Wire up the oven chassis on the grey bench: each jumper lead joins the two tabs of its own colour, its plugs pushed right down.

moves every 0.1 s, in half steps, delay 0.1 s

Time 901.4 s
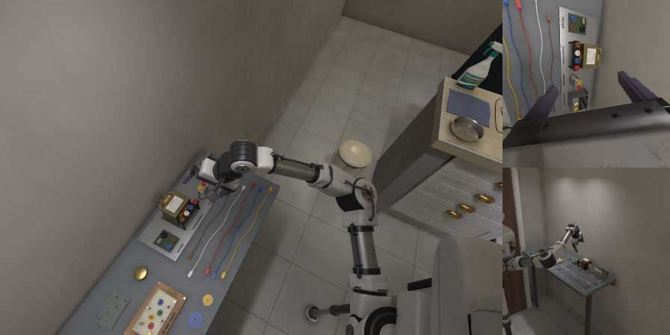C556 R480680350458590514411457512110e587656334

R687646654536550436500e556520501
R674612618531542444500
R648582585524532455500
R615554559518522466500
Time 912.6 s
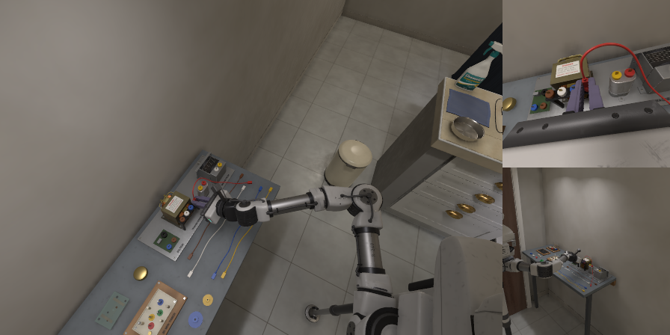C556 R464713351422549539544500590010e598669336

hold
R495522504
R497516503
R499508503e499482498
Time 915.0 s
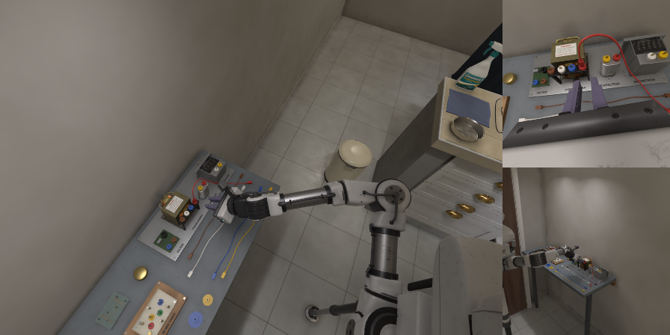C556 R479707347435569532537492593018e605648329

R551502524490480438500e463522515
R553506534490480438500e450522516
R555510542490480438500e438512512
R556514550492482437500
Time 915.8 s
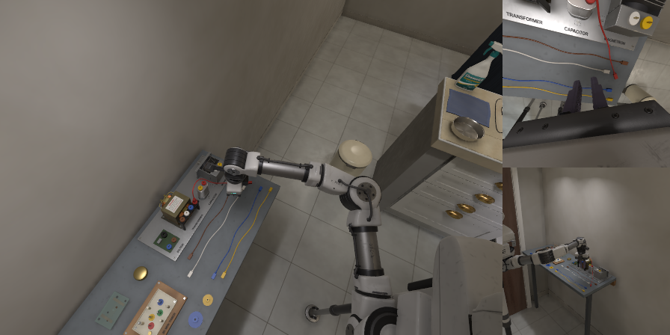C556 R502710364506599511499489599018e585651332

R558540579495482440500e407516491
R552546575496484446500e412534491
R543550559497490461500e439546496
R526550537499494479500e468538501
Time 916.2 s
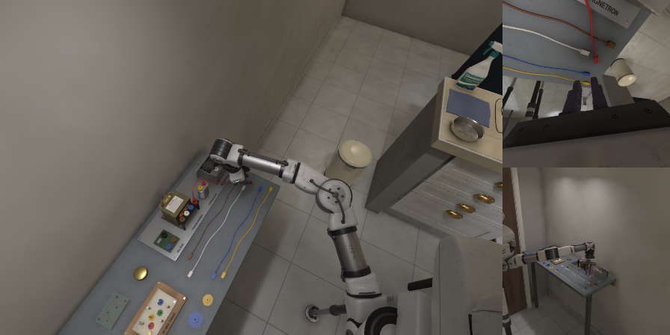C556 R514718379544589509483498598018e567655331

R514534521
R505516509
hold
R500502500502500499500
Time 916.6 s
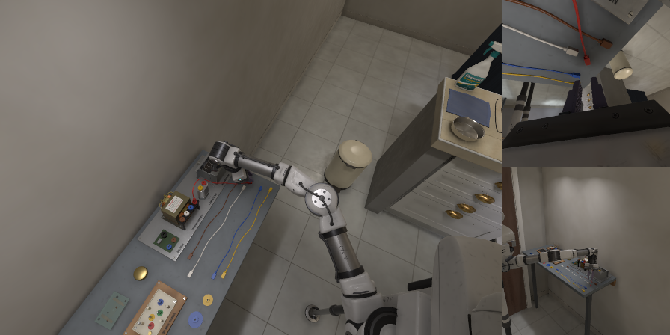C556 R517725384552585510480501598018e563661331

hold
hold
R499510503
R498522507
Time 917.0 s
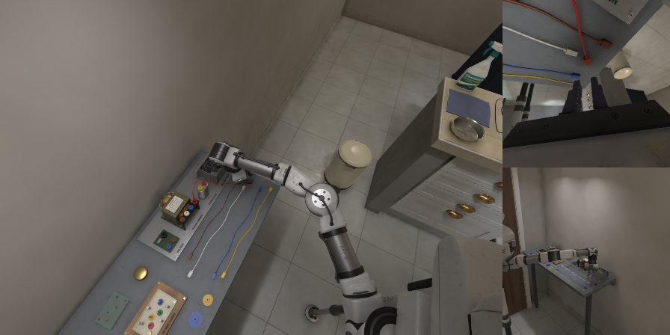C556 R517725384552585511480500598018e563661331

R497538510
R497546510502500499500
R496544506
R497534503
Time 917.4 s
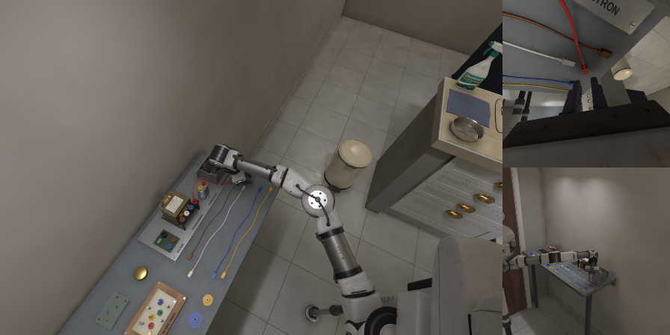C556 R517732386552585511480500598018e561665332

R501524502
R503518501
hold
R500504500
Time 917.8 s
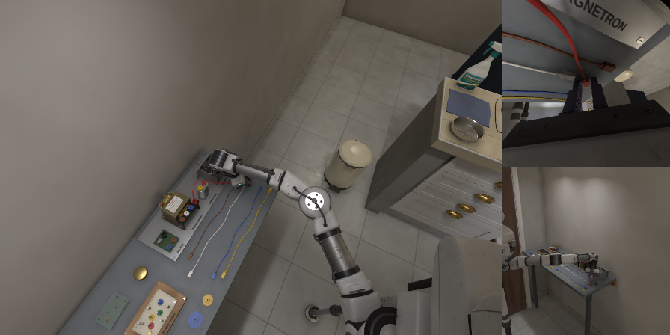C556 R517737386552584511480500598018e561669332

hold
hold
R500504500500500500482
hold
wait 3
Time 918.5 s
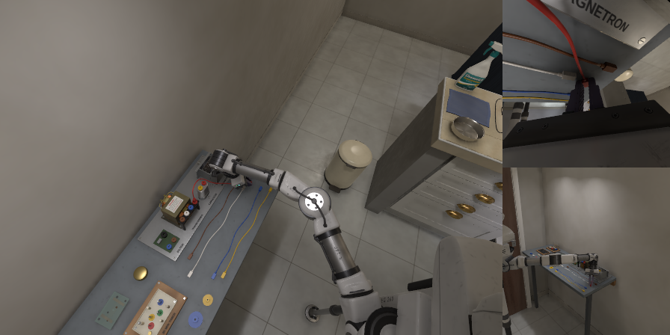C556 R517737386552584511480500598010e560669332

hold
R499500503
R497486499501500502500
R496468495502502510500e518468502
R490450489502508525500
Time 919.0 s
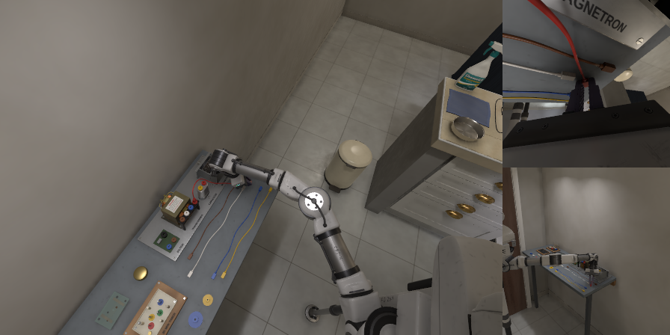C556 R516737386552585511480499598010e561668332

R483442483505514538500
R473440478505518549500
R465440474505518556500
R458442473506520559500e592468501
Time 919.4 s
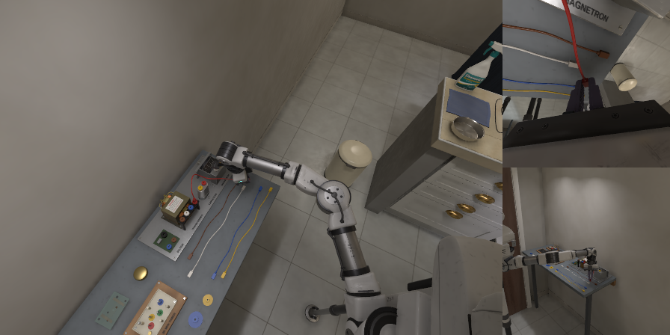C556 R513726383531594511489492599010e573659333

R454446474506520559500e587476499
R448452474506520559500e580488497
R444458475506520559500
R441462479508520559500
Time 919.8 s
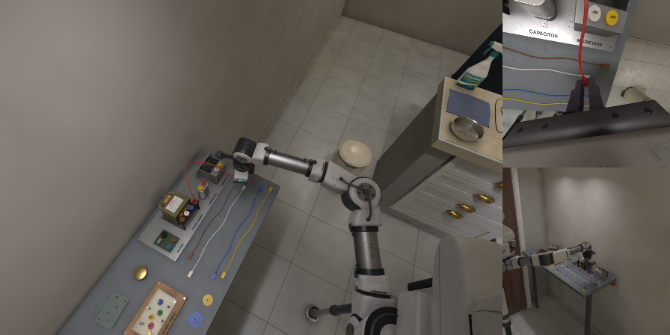C556 R503714377492599515508486599010e591654333

R438466482508518559500
R434472483506518557500e547524500
R431480486506520557500
R428488490508520559500
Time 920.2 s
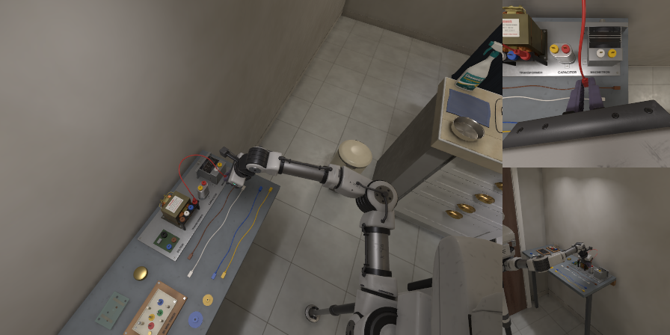C556 R491707373455586524528488595010e603658333

R428498494508518557500
R434508498505514545500
R445516501505510530500e483550511
R464522500504504516500e479532507
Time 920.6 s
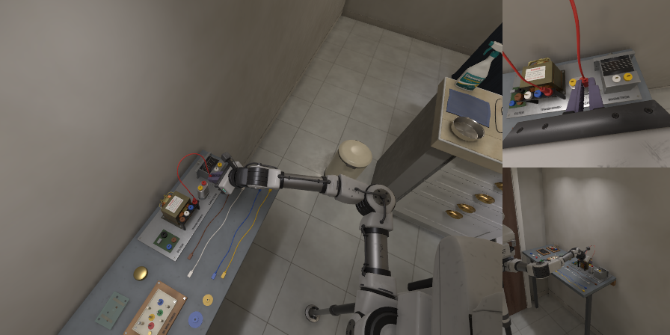C556 R476706372430563535543498590010e605667335

R482522502
R492512503
hold
hold
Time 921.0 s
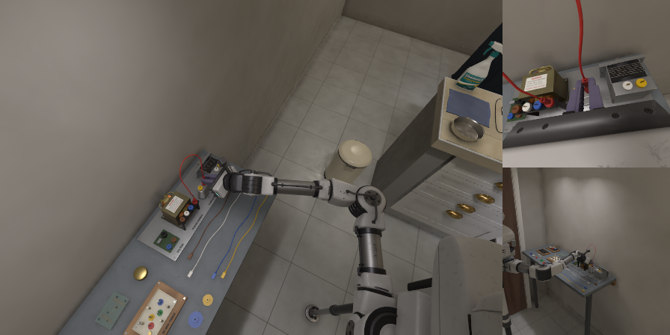C556 R471710372427557537545499589010e602672336

hold
R501506502
R501512502
R501514502
R500510500
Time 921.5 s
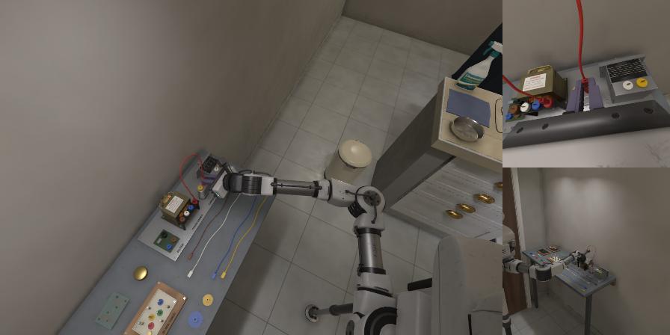C556 R471711372427557537545499589010e602672336

R500508500
R500506500
R500506500
R500508500
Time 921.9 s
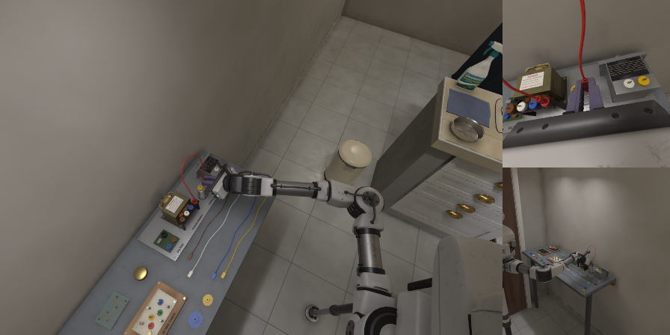C556 R471713372427557537545499589010e602674336

hold
hold
hold
R499512503
R497520503
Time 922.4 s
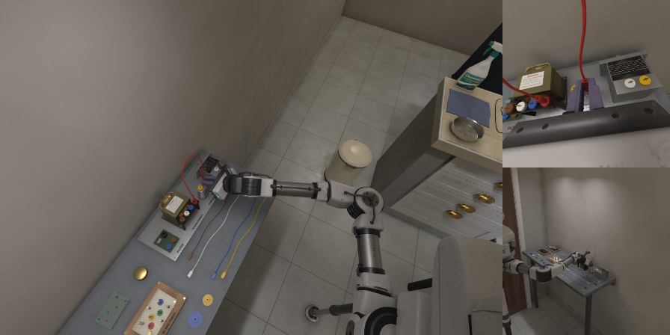C556 R470713372427557537545499589010e602674336

R497526503
R496528506497502499500
R496524506
R494526506
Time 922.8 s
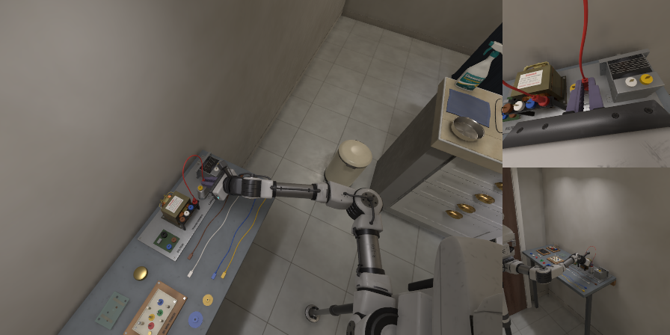C556 R470715372426556537545500589010e602677336

hold
R496524506
R498518505e492490501
R499510503
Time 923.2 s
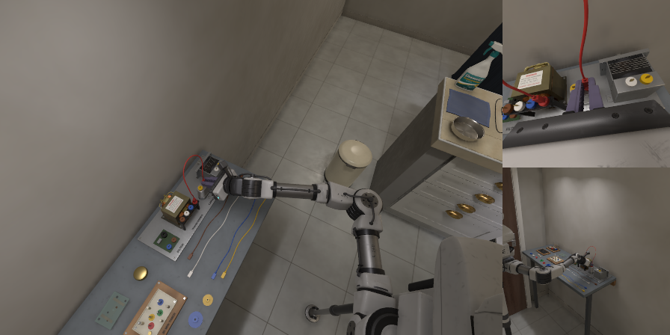C556 R470715372426555537545500589010e602677336

R501504502
R501500502499500496510
R501498502499500498505
hold
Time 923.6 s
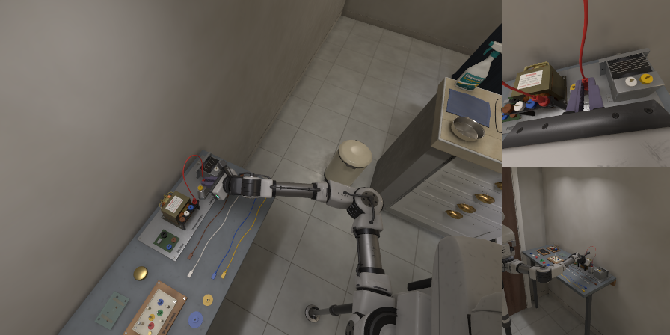C556 R470715372427557537545500589010e602675336

hold
hold
hold
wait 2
R516492492
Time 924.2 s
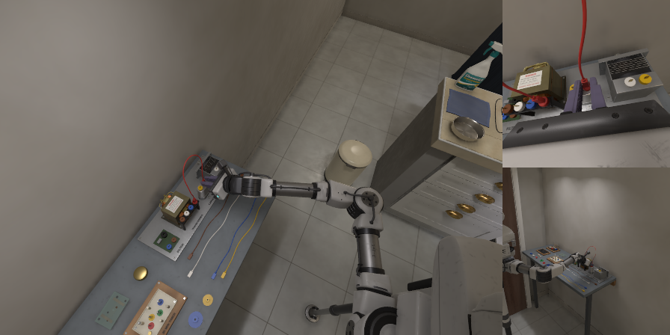C556 R470714372427557537545500589015e602675336

R532484482501500497500
R547476477505492490500
R553474477507484478503
R555478480511472466500
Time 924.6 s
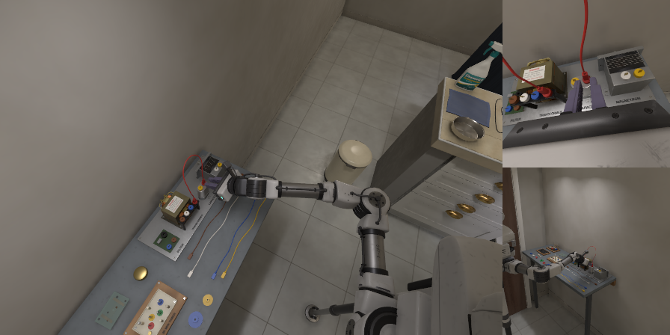C556 R476711369428559537543497590015e607671335

R551484484513464455500
R550490492516460450500
R547494496516458450500e486450490
R549498501516458450500
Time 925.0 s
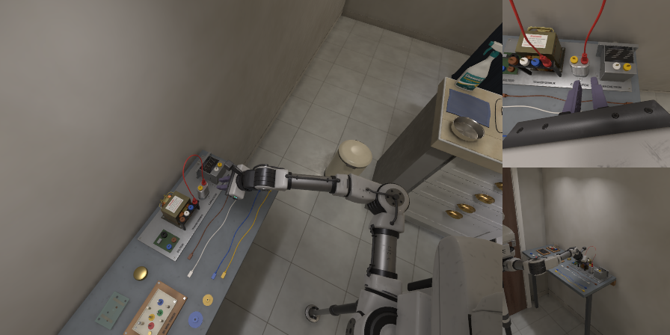C556 R488708366440575527518479596018e611657331

R550500503518458449500
R551504507518458449500e480496503
R555508510517460447500e478498504
R557512516517460447500e476500504
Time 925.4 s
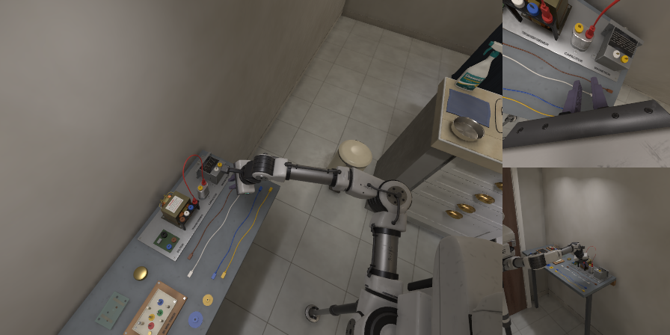C556 R498708367462590522479468592018e607651330

R557512518518460449500e480498503
R560516519518460449500e484496502
R563520522518460449500e487506505
R564526524518460449500e491506503
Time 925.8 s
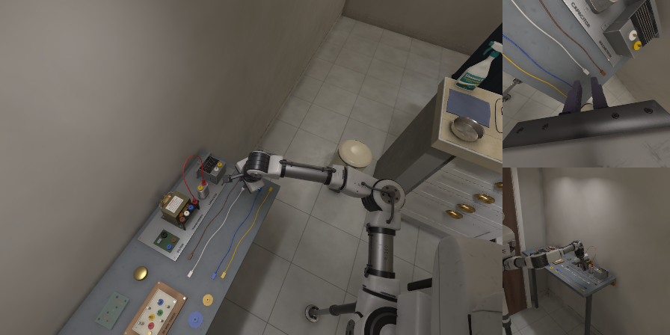C556 R510710370490596527442473577018e603651331

R563532526516460450500e494496500
R561536527517462452500e496496499
R556542525514466457500e502518506
R540548517509478471500e507530508
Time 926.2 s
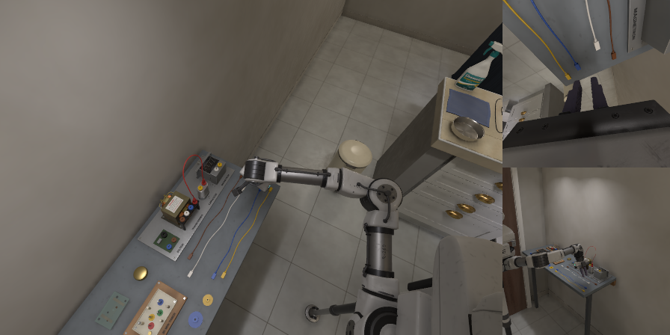C556 R524716375514591539416491554018e602651331

R526546512506490487500
R513530506
hold
R500502500500500500500
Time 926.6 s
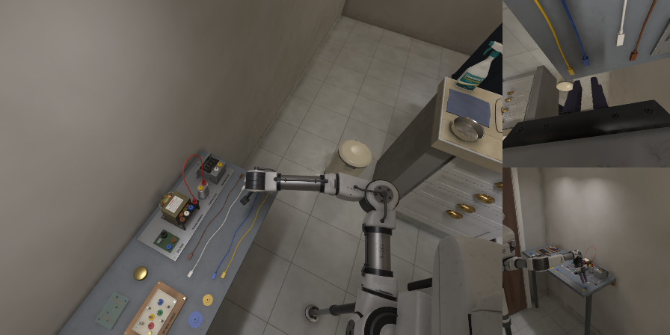C556 R530725378522587545410500544018e603656333

hold
R498502501
R496512501
R494528502
R494540502
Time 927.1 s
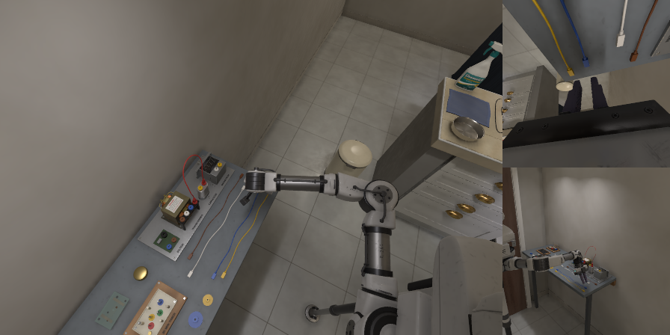C556 R530726378522587545410500544018e603657333

R492546503499498498500
R496540501
R498532501
R501522502
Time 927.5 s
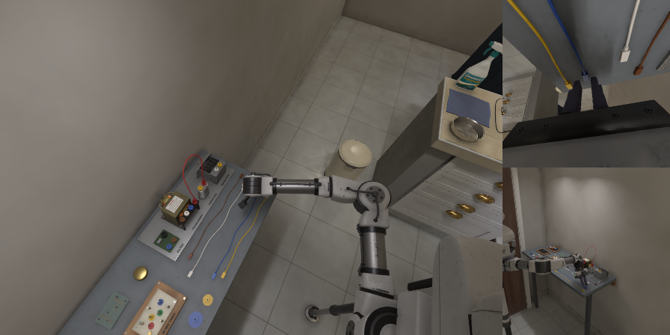C556 R528735378522587545410501543018e601662334

R500516500
hold
R500504500
hold
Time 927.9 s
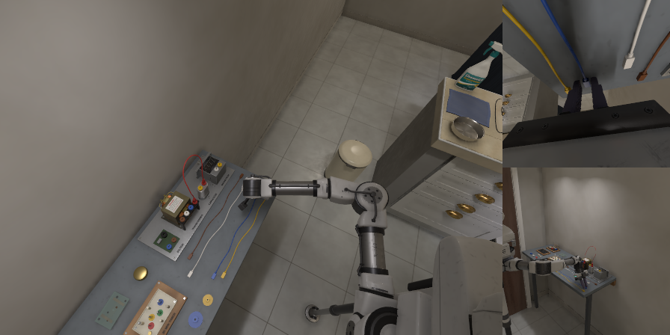C556 R528737379522587545410501543018e601664335

hold
R500504500501500502482
hold
hold
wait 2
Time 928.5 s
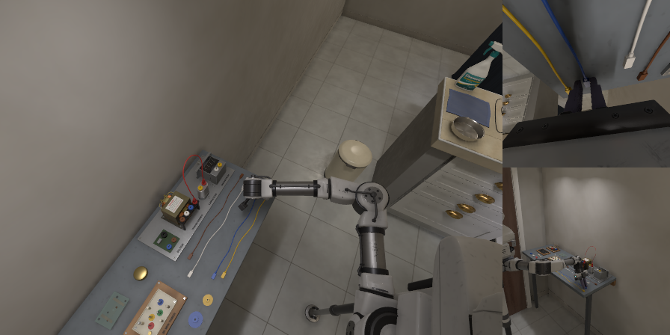C556 R529737378522587545410500543011e601664335

hold
R496496499498500501500
R494482496499500503500e497482497
R490466489497506510500e507482495
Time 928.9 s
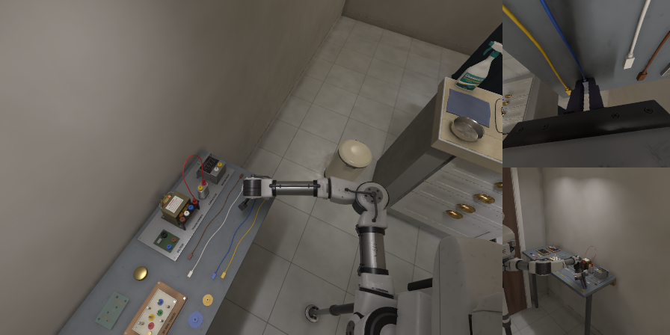C556 R528737378522587544410500543010e601664335

R482454481492518524500e519490495
R473452472488528536500
R463450467484532544500
R454450461483534547500
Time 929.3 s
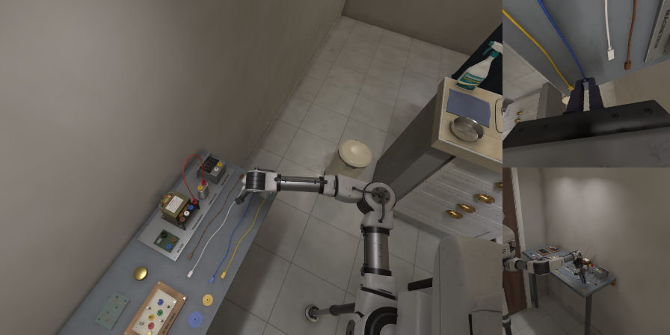C556 R524728374511592537418487556010e604661334

R450452461483536548500
R445456460483536548500e521520499
R441458460482536549500e513518500
R437460461483536548500
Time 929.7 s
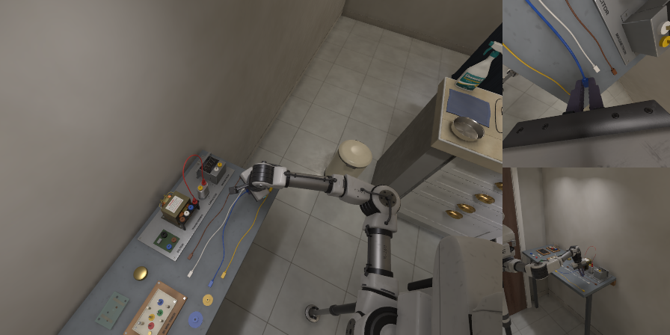C556 R513718366486595526444470577010e609665334

R435464462483536548500
R433466462483534548500
R431468463483534548500
R430472464483536548500e495538504
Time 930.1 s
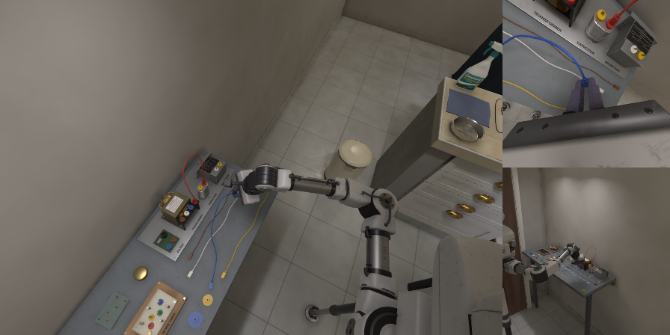C556 R499710358460589522477467591010e611671334

R428476464483536548500e489534504
R426480467483536548500
R423482470483536548500
R422488473483536548500
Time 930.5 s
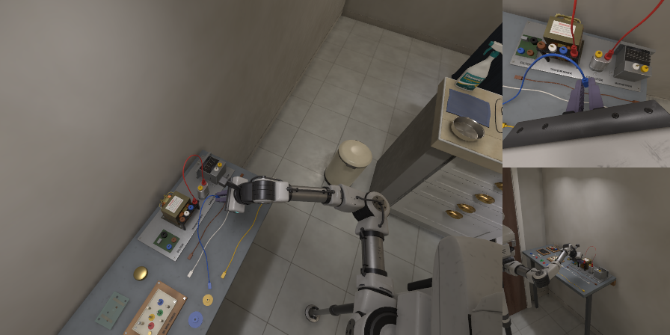C556 R484705351438574526513476596010e609679335

R422496477483536548500
R426504482484532544500
R434512488488526536500
R450518492493516522500
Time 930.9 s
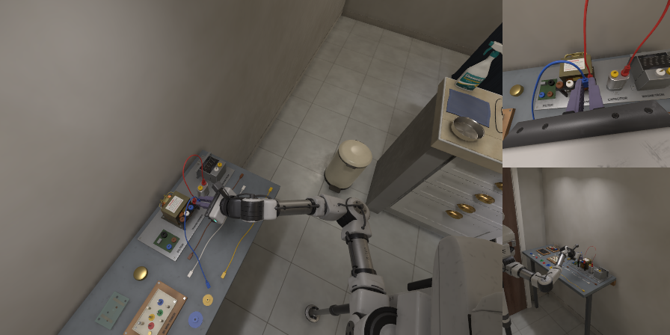C556 R467704346424555536540496592010e600693336

R471522496497508510500
R487516500
R496508499
R498502501
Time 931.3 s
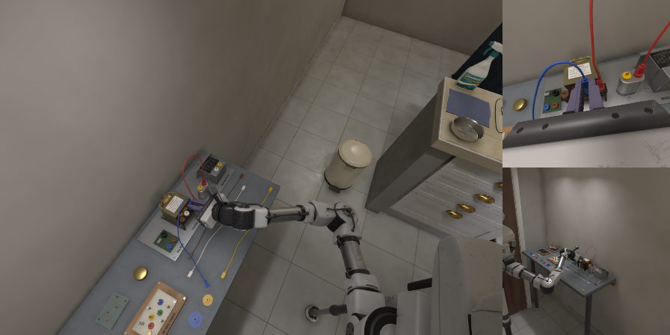C556 R462708345423550539545501589010e593702335

hold
hold
hold
hold
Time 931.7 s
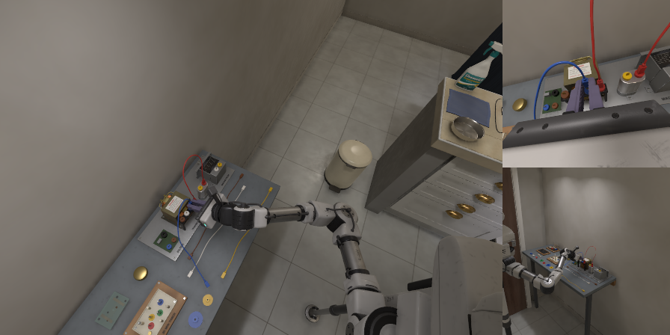C556 R462708345423550539545501589010e593702335

R501500502e503494501
Re503494501
R501500502
hold
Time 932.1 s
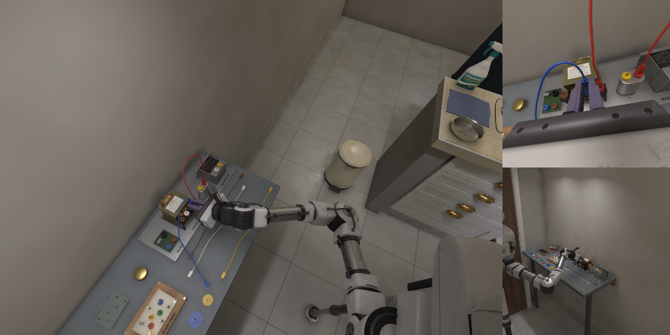C556 R462708345423550539545500589010e593701335

hold
hold
hold
hold
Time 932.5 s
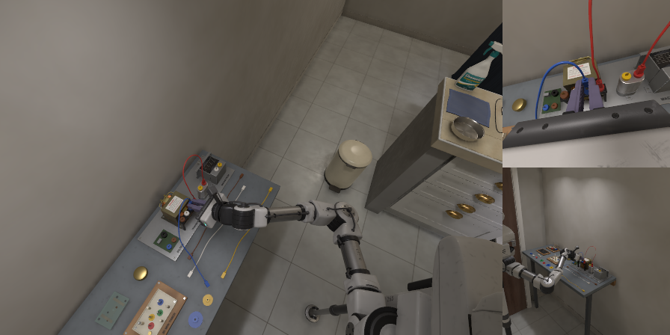C556 R462708346423550539545500589010e593701335

R499504498
R497508497
R497510497
R497508499
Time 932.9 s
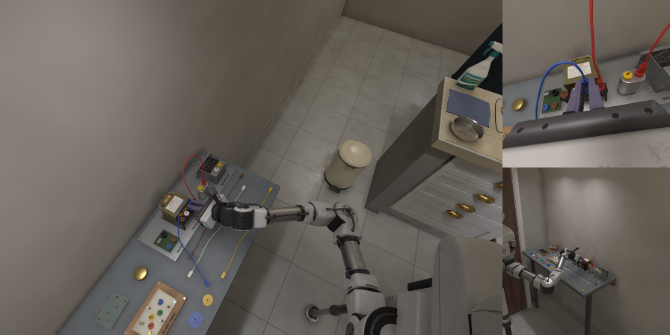C556 R461709345423550539545501589010e593701335

R500508500
R500506500
R500506500
R500508500
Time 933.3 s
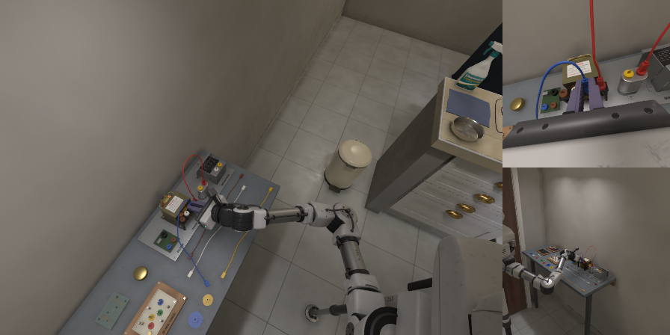C556 R461710345423550539545500589010e593703334

hold
hold
hold
R499512503
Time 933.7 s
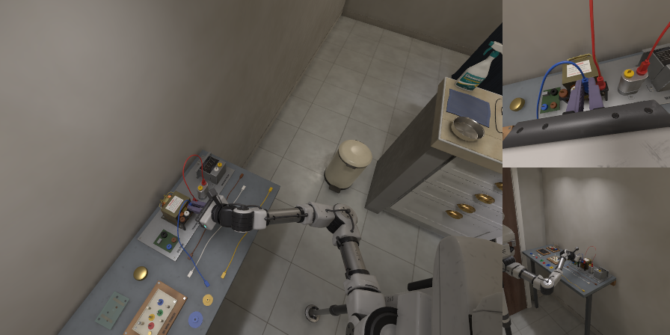C556 R461711345422550539545501589010e593703334

R497520503
R497526503
R495528504
R495528504
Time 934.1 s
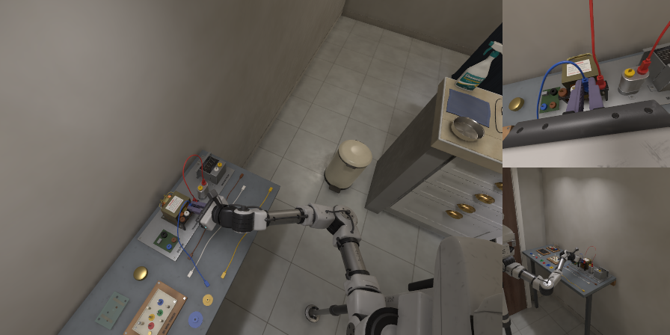C556 R461712345422549539545501589010e593705334

R495524504499500496500
hold
R495522504
R497516503
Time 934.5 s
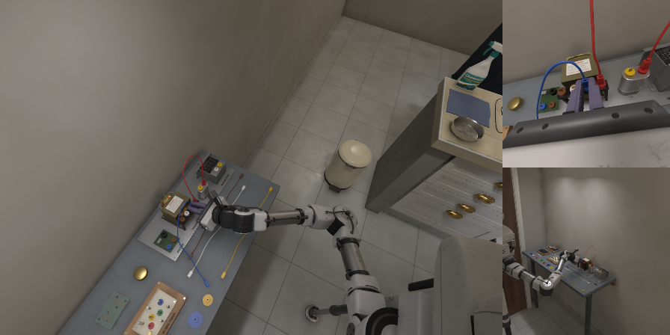C556 R461712345421548539545500590010e594706333

R499508503e499486504
R501504502
R501500502499502496510
R501498502499502498505
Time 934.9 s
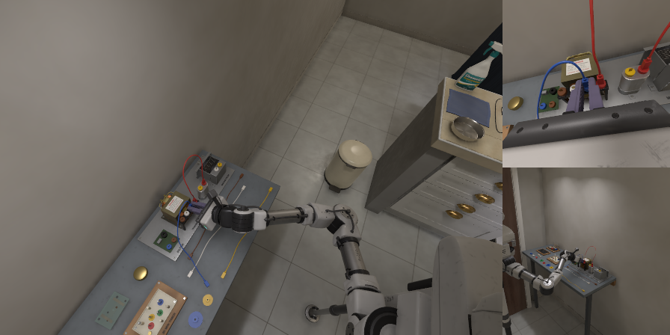C556 R461712345422550539545500590010e594704334

hold
hold
hold
hold
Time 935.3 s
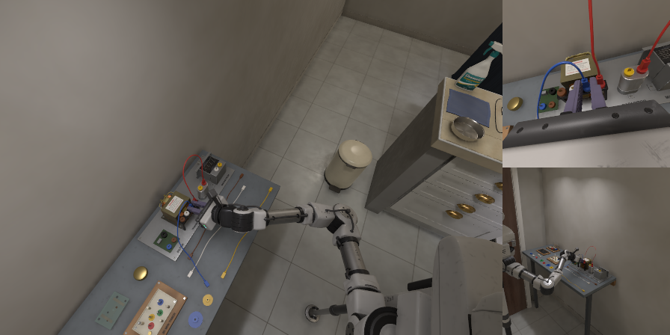C556 R461712345423550539545500589015e593703334

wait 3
R516494492
R534486481499500498500
R547478472493502492500
R552478466485504482503e518452508
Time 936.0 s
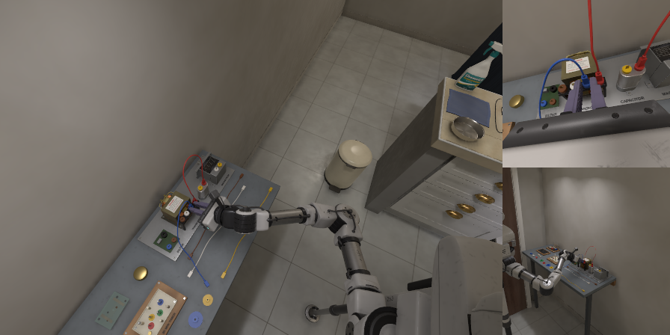C556 R465711343423550539545500589015e596703334

R547482460474508469500
R539488456465510457500
R530494447462510452500
R524498442461512450500e431432508
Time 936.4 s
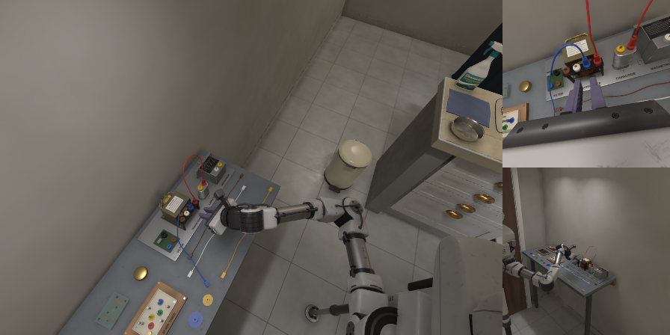C556 R474707336437570533550505586016e595692336

R519502436461512450500e422438502
R516504433461512450500
R512508428462512452500
R508514423462512452500
